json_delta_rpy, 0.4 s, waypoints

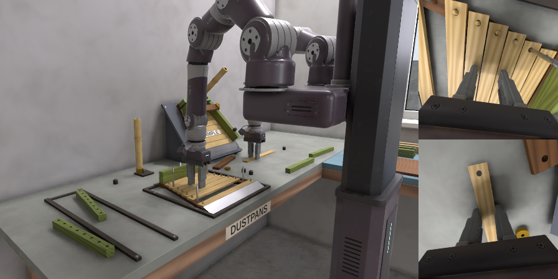R 446 -380 15, -1 0 -100, 100 0 -1, 26. L 372 110 30, 1 0 -100, 100 1 1, 39. Base. Camera -307 820 388, 64 -74 -20, -75 -66 0

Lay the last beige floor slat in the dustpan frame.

{"right": {"position": {"x": -1.1, "y": 4.3, "z": 16.0}, "rotation": {"roll": 0.0, "pitch": -0.1, "yaw": 0.0}, "grip": 0.00}, "left": {"position": {"x": -1.1, "y": 4.3, "z": 14.0}, "rotation": {"roll": -0.2, "pitch": 0.2, "yaw": 0.1}}, "base": {"forward": 0.3, "left": 0.0, "turn_left": 0.0}}
